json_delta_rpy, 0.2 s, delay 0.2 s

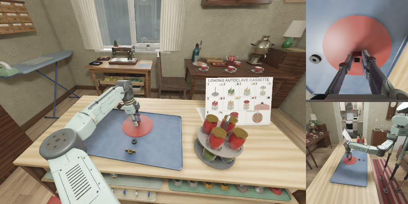R 792 148 34, -2 -20 -98, 100 -8 0, 25. Base. Camera 244 6 568, 82 6 -57, 7 -100 0

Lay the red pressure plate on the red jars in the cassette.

{"arm": {"position": {"x": -0.1, "y": 0.2, "z": 13.6}, "grip": 0.00}}
